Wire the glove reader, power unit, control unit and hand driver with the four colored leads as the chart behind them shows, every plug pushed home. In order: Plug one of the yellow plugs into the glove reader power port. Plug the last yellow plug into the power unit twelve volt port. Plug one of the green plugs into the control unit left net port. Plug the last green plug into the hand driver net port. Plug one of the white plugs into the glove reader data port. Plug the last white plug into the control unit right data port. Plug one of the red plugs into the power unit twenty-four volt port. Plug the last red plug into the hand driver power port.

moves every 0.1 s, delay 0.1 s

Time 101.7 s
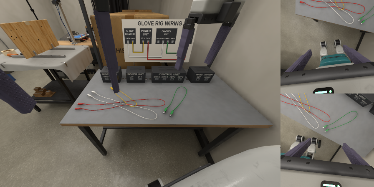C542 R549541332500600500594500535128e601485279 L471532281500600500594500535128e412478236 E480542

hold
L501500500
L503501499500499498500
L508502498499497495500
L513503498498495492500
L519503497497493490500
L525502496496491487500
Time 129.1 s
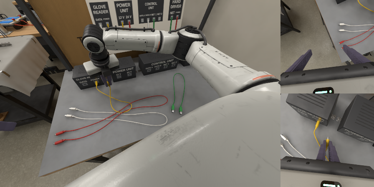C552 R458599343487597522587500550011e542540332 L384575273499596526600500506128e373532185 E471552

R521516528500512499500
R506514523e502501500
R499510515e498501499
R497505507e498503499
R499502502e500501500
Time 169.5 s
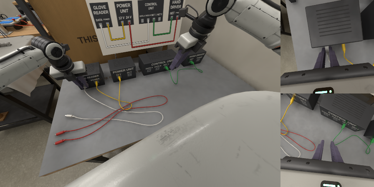C552 R541578352485597521580500560026e615537305 L417605344491596525595500531023e398542256 E471552

R444506480500491500500 L501489497
R445507479500491500500e460504531 L504479488
R445506479500491501500 L505471477
R445505479500492501500 L497472464500501500500
R444506479499492500500 L487477454500503500500
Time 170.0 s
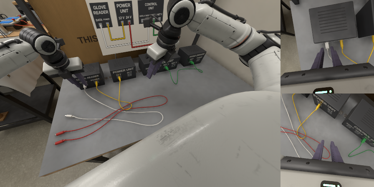C552 R510582340482597518569499572026e593540323 L418597339491596526595500532026e394538253 E471552

R444506480500491500500 L476484450499504499500
R445506479500491501500 L470489449499504499500e469496450
R445506479500491501500 L468492449499505499500e473497448
R445506480500491501500 L467493449499505500500e478499446
R445505480500491501500 L467493449499505500500e483498445
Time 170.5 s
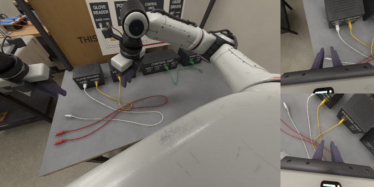C552 R479585329480597514556499583026e563543333 L406588313493596527597500525026e377535228 E471552

R445506479500491501500 L467492449499505500500
R444506479500492501500 L467491449499505499500
R444506480500492501500 L467493449498505499500
R445506480501491501500e452497486 L467492450498505500500
R445506480501491501500e452495482 L467492450499504500500
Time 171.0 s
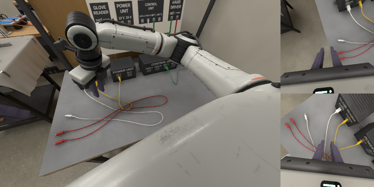C552 R448589317478597510542500591026e533543330 L388583285496596528599500515026e371535196 E471552

R445508480500491501500e453497478 L468492450500504500500
R446511480500491501500 L468492452499505500500
R449519481500492502500 L474493460499504500500
R453526483500493502500 L481495470499502500500
R464527488500494501500 L489497484
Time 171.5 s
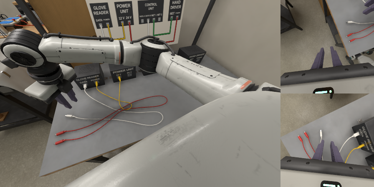C552 R419595306476597507526500596026e507543317 L371579259498596528600500507026e377535169 E471552

R475523492500496501500
R487514497
L501500501500500500500
hold
hold
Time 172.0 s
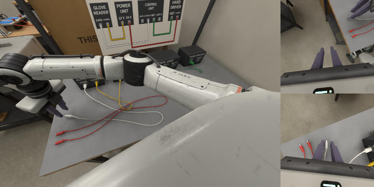C552 R407605301476597505520500598026e498546307 L368578255498596527600500506026e379535165 E471552

hold
hold
hold
R500501501
hold
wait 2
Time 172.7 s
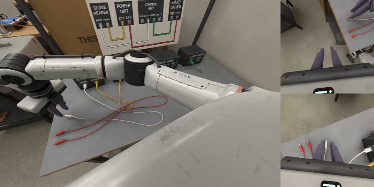C552 R407605302475597505520500598026e498546308 L368578255498596527600500506026e379535165 E471552

R502504501491497502491
R504508502481494504500
R505509503478493504500
R504509502478493503500
R504511501482494502500
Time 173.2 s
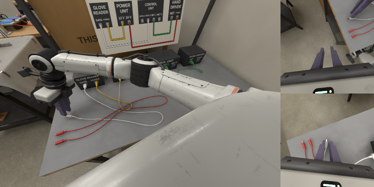C552 R409608303471593477511527596017e502552311 L368578255498596527600500506026e378535165 E471552

R503512500488496502500
R501510500494498501500
R500507501
R500504500
R500504499 L499501500
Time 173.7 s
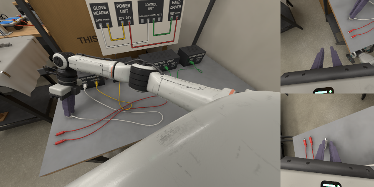C552 R410612303471587461505543590017e501555309 L368578255498596527600500506026e378535165 E471552

R500504497
R499503495
R499504494
R500505494502500499500
R500507495509500499500
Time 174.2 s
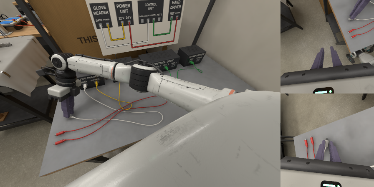C552 R409612301471587461505542590017e501556309 L368578255498596527600500506026e378535165 E471552

R502507497518501499500e507498509
R504507498528501498500
R504503495532500498500
R503501496521500499500
R501499498
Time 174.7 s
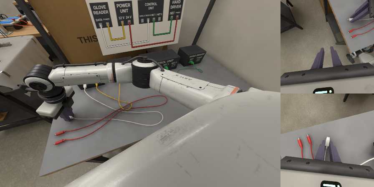C552 R411614298473596500506502600017e503553311 L368578255498596528600500506026e378535166 E471552

hold
hold
hold
hold
hold
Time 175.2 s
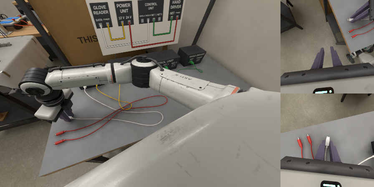C552 R411614298474596502506500600017e503552311 L368578255498596527600500506026e379535165 E471552

R500500499
hold
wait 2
R500501500500500500497
hold
hold
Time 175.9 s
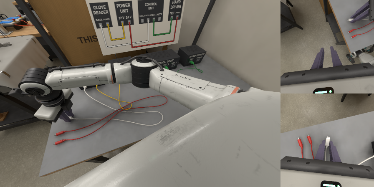C552 R411614298474596502506500600017e503552311 L368578255498596527600500506026e378535165 E471552

R500501500
R500502500
R500504500
hold
R500504500
R500504500500500499500
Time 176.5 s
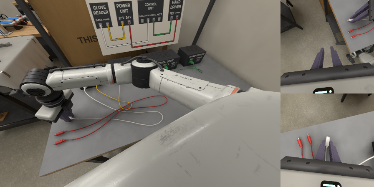C552 R411614298473596502506500600016e503553311 L368578255498596527600500506026e378535165 E471552

hold
hold
R500496500500500499492
R502486501500501499492
R512472507500504500492
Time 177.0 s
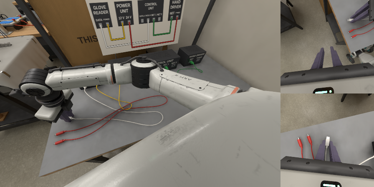C552 R411614298474597502506500600016e502552311 L368578255498596527600500506026e378535165 E471552

R525464515500507500500
R536465522500509500500e529484526
R544470525500512499500e536486527
R550478527499514499500e542491526
R553486528499514499500
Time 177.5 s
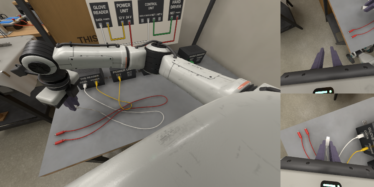C552 R426597306474596506521499598015e515545322 L368578255499596528600500506026e379535165 E471552

R555494528499515499500
R556499528500516499500
R557501529500516499500
R557500529499515499500
R557501528499515499500
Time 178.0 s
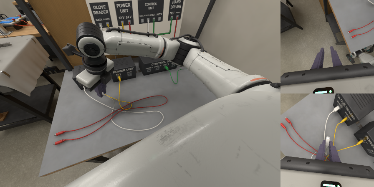C552 R456593322476596513548500588015e542546332 L368578255499596528600500506026e379535165 E471552

R557501528500516499500e553498500
R557501528500516499500e553496496
R556500528500515499500e552498492
R556501528499515499500e551498488
R556501528499516499500e549496485
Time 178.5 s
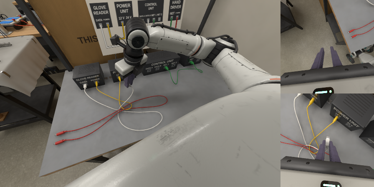C552 R487593337481596519571500571015e572546331 L368578255499596527600500506026e379535165 E471552

R555500528500516499500e547496482
R555501528500515499500e542495480
R554504530500514499500e538494479
R551508534500514500500
R545513538501512500500
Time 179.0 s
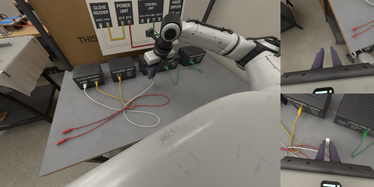C552 R518594353487597523588500547015e597543320 L368578255499596527600500506026e378535165 E471552

R538518540501510499500
R523519538501507499500
R509518533501504499500
R500514524
R496510515
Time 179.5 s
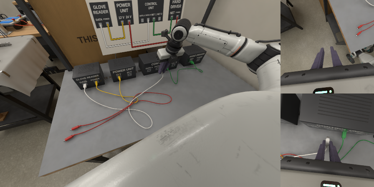C552 R534603373492597524595500532015e603544316 L368577255498596528600500506026e378535165 E471552

R497505507
hold
R500499500500500501500
hold
R500500500
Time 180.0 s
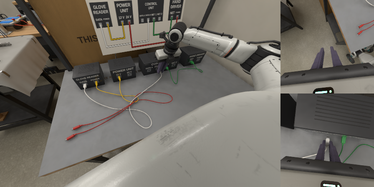C552 R533605377492596525595500532015e600546318 L368577255498596527600500506026e378535166 E471552

hold
R499500502
R498500504501500500500
R498500505
R498500505
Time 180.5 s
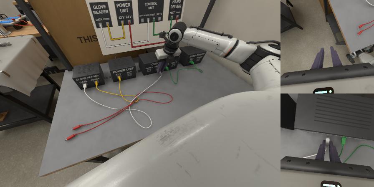C552 R533605379491596526595500532015e600546318 L368577255498596527600500506026e378535165 E471552

R498499505
R498499506
R498500506
R498500507
R497500508
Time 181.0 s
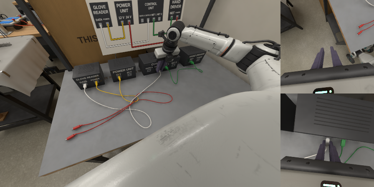C552 R532605381492597525595500532015e598546320 L368577255498596528600500506026e378535166 E471552

R497500509
R496500511
R496500512
R496500511
R496500514
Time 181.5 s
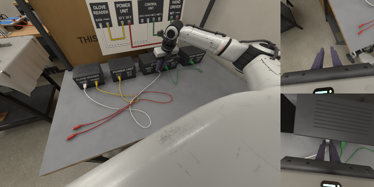C552 R531605383493597523595500532015e596547321 L368577255498596528600500506026e378535166 E471552

R500502501500500500500
hold
hold
hold
hold
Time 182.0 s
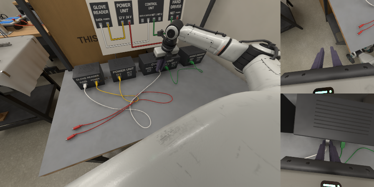C552 R532605382493597523595500532015e596547321 L368577255498596528600500506026e378535166 E471552

hold
R500501500
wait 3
R500501500499500500511
hold
R500501501500500500500
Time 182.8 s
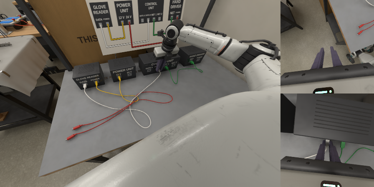C552 R532605382493597523595500532015e596547321 L368577255498596527600500506026e378535166 E471552

hold
hold
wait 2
R500496499
R500491497
R503482491
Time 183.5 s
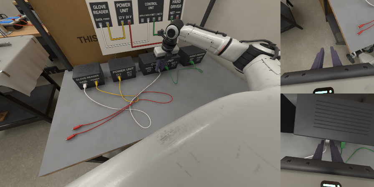C552 R532604382492597523595500532026e596547321 L368577255498596527600500506026e378535165 E471552

R505473483
R496472472500495500500
R483479463500489500500
R469488461500484500500
R458496462499481500500
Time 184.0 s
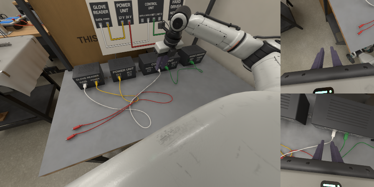C552 R528592368490597523591500542026e600543319 L368577255498596527600500506026e378535166 E471552

R453499464499480500500
R453500464500479500500e476500514
R453500464500479500500e473502514
R453500464500479500500e469505514
R453500464499479500500e464504514
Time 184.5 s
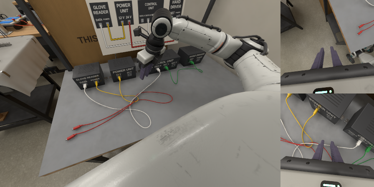C552 R502592348482597517568499574026e588545326 L368578255498596527600500506026e378535166 E471552

R454499464499480501500e464503512
R454500463500480501500e460503510
R454500464500479501500e457503508
R454500464500479501500e457500506
R454500464500479501500e455500503
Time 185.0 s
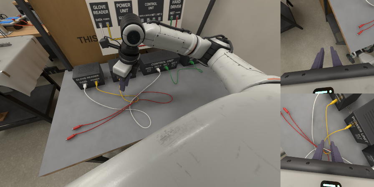C552 R476591328477597509534500594026e566546332 L368578255498596527600500506026e378535166 E471552

R454499464500479501500
R454499464500480501500
R454499463500480501500
R455500463500480500500
R455502464500479500500
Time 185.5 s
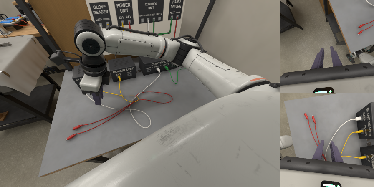C552 R451591307475597499495500600026e539546331 L368577255498596527600500506026e378535166 E471552

R455505464500479501500
R457513466499481502500
R461522468499482501500
R468525475500486501500e473507482
R477523482500490501500
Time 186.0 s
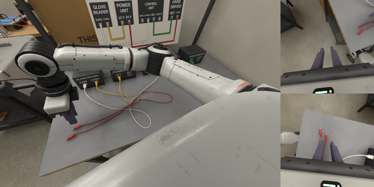C552 R428598288478597489458501591026e514548321 L368578255498596527600500506026e378535166 E471552

R488515491500495502500
hold
hold
R500500500500500500500
hold
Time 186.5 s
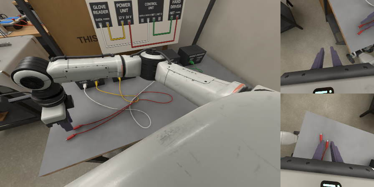C552 R423604285477597488453500588026e509550317 L368577255498596527600500506026e378535166 E471552

R500501501
R504509503500501500500
R507519506500502500500
R506521505500502500500
R503517503
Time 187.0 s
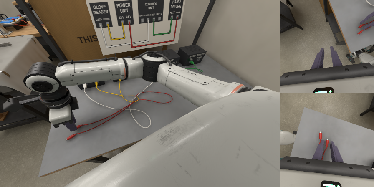C552 R425609287477597488454500589026e511552317 L368577255498596527600500506026e378535165 E471552

R501514501
R501512500
R501507500
hold
hold
R500502500500501500474
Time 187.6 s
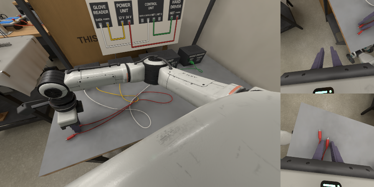C552 R425614287477597488454500589026e512556318 L368577255498596527600500506026e378535166 E471552

hold
hold
hold
hold
hold
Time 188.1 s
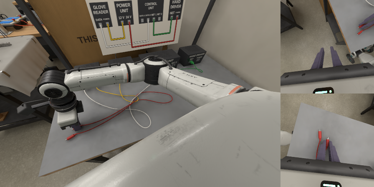C552 R426614287477597488455500589011e512556318 L368577255498596527600500506026e378535166 E471552

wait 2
R499495501
R501486502500501500500
R508473509500506500500
R517466519500514500500
R526466529500521500500
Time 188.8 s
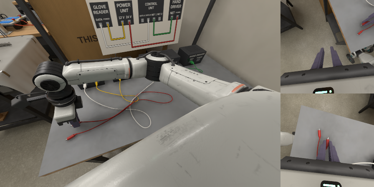C552 R428606290476596490462500592011e514553319 L368577255499596527600500506026e379535166 E471552

R532471535500527499500e531484519
R536479537500531499500
R538486538499533499500
R539493537499533499500
R539498536500534499500
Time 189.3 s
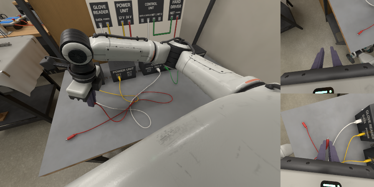C552 R447594309474596504516500599011e531547329 L368577255499596528600500506026e378535165 E471552

R539501535500534499500
R539500535500534500500
R540501535500534500500e533497504
R540503537500533499500
R539505541500530499500
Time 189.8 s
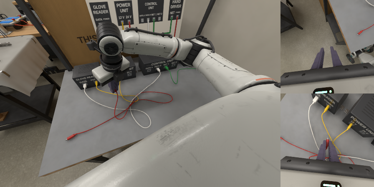C552 R469594329482596519573501568011e550547332 L368577255499596527600500506026e378535165 E471552

R537509544500527499500
R532515545500521500500
R525518545500515500500
R513518539501509500500
R503516531501504500500
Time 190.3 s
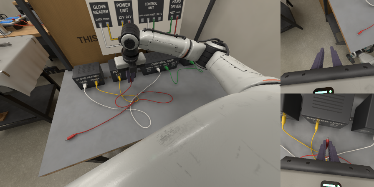C552 R486601353491597524594500533011e565549332 L368577255498596528600500506026e378535165 E471552

R497513522
R496509514
R497504507
R499501502
hold
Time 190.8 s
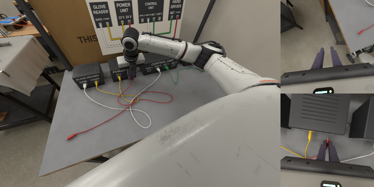C552 R485606362492597524595500532011e564551331 L368577255498596527600500506026e378535166 E471552

hold
hold
R499500502
R498500504
R498499505
R498499505
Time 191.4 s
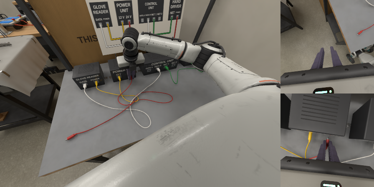C552 R485606363492597524595500532011e563551331 L368577255498596527600500506026e378535166 E471552

R498500505
R498500505
R498500506
R498501507
R497501508
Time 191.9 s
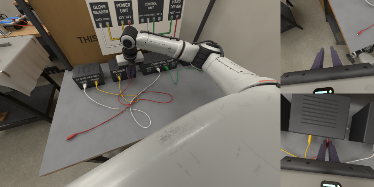C552 R484606365492597524595500532011e562551332 L368577255498596528600500506026e378535166 E471552

R497501509
R497501510
R496500512
R496501511e496496501
R496501513
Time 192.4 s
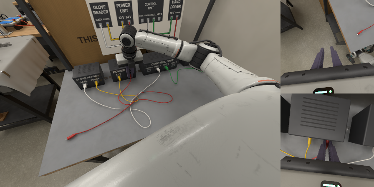C552 R483606367493597522595500532011e560551332 L368577255498596528600500506026e378535166 E471552

R500501501500500500500
hold
R499502501
hold
hold
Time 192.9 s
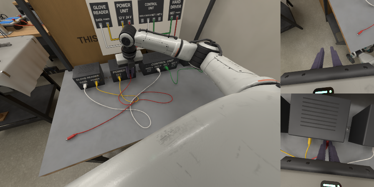C552 R483606367493597522595499532011e559550332 L368578255498596527600500506026e378535166 E471552

hold
R499501501500500500515
hold
hold
R500500500
R501495499
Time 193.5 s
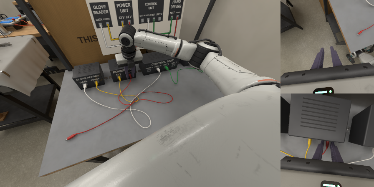C552 R483606367493597522595499532026e559550332 L368578255498596527600500506026e379535165 E471552

R501488497
R503479490
R505473480500498500500
R497474467501491501500
R486480457502484501500
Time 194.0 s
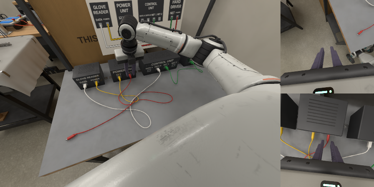C552 R484596360492597522594500535026e561547332 L368578255498596527600500506026e378535165 E471552

R475489454502476501500
R465496454502470501500
R461499453502468501500
R461500453502468502500
R462500453501469503500e477502499
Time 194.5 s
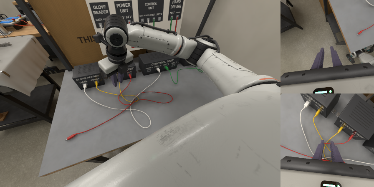C552 R467592335479596519565499576026e555547333 L368578255498596527600500506026e378535165 E471552

R463499453501469503500e474499498
R463498452501468504500
R462498452500468504500
R463499452500469503500
R464500452500469504500
